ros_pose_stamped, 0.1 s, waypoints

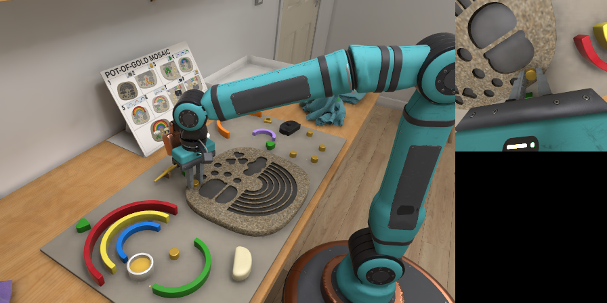R 475 369 45, 0 1 -100, -1 100 1, 22. Camera -124 783 645, 61 -55 -57, -65 -76 2
pose: {position: {x: 0.4749, y: 0.3690, z: 0.0446}, orientation: {x: 0.005, y: -1.000, z: -0.004, w: 0.001}}
gripper: {position: 0.0216}

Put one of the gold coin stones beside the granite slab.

pose: {position: {x: 0.4750, y: 0.3691, z: 0.0447}, orientation: {x: 0.000, y: -1.000, z: 0.000, w: 0.000}}
gripper: {position: 0.0286}
